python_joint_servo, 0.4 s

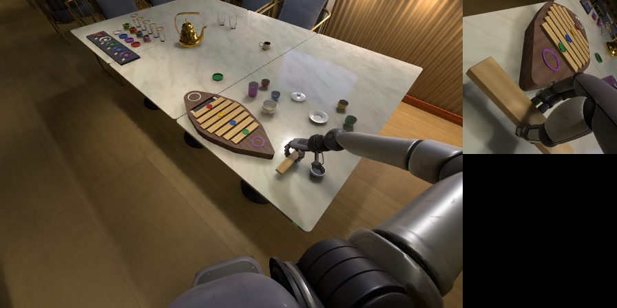R joints 139 75 5 96 -44 -23 -53, 450 -363 71, -1 0 -100, 85 52 -1, 28, tips 14 18 106, 18 59 106, 3 58 106, -8 34 55. Torso joints 763. Base. Head -15 55. Camera 118 -22 675, 56 -15 -82, -26 -97 0
arm.servo_j([2.424, 1.310, 0.088, 1.669, -0.763, -0.400, -0.927])
arm.gripper.move(0.028)
arm.move_thumb(0.014, 0.018, 0.106)
arm.move_index(0.018, 0.059, 0.106)
arm.move_middle(0.003, 0.058, 0.106)
arm.move_ring(-0.008, 0.034, 0.055)
torso.move(0.763)
base.move(0.000, 0.000, 0.000)
head.move(-0.262, 0.958)

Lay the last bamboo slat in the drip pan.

arm.servo_j([2.206, 0.929, 0.186, 1.439, -0.581, -0.331, -0.535])
arm.gripper.move(0.013)
arm.move_thumb(0.014, 0.028, 0.104)
arm.move_index(0.018, 0.055, 0.106)
arm.move_middle(0.003, 0.052, 0.104)
